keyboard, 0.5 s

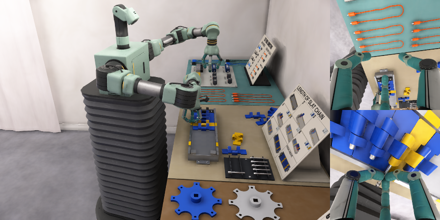R 118 767 1350, 0 100 0, -13 0 -99, 3, tips 0 -11 133, 7 5 133, -7 6 133. L 268 592 1726, -1 100 0, 97 0 25, 71, tips 0 44 146, 38 -22 146, -37 -21 146. Base. Camera 807, -2 45 89, 100 4 0

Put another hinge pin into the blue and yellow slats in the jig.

R> d11 s1 x3
